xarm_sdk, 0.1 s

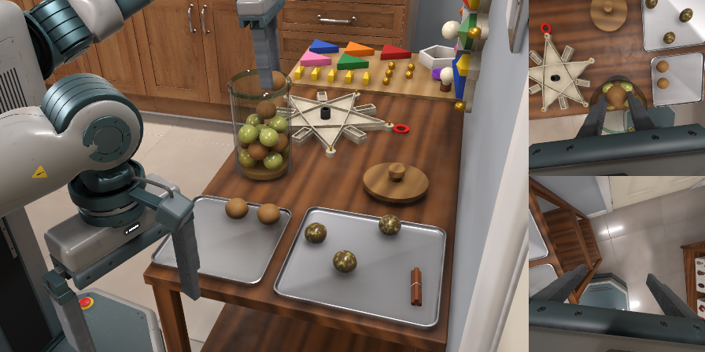R 605 -221 166, 0 0 -100, -27 -96 0, 128. L 498 342 217, 7 1 -100, 14 -99 0, 42. Base. Camera 925 -511 636, -39 73 -56, 90 44 -5
right.set_servo_cartesian([604.9, -220.6, 166.2, 179.9, 0.0, -15.9])
right.set_gripper_position(850)
left.set_servo_cartesian([497.7, 341.6, 216.9, -179.9, -4.2, 8.3])
left.set_gripper_position(281)
base.move(0.0, 0.0, 0.0)

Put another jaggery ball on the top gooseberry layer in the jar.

right.set_servo_cartesian([604.9, -220.5, 166.2, 179.9, 0.0, -15.9])
left.set_servo_cartesian([500.7, 343.1, 165.8, -180.0, -4.2, 8.3])
left.set_gripper_position(266)
base.move(0.0, 0.1, 0.0)
